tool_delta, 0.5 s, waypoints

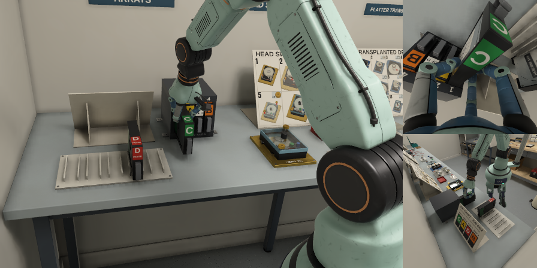R -34 443 988, -11 93 36, -97 -2 -25, 18, tips 0 -28 146, 6 10 142, -6 10 141. Camera 560, 3 45 89, 100 -7 0

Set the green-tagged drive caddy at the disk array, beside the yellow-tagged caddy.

R481500506500500500499t500542473i492472486m505472488
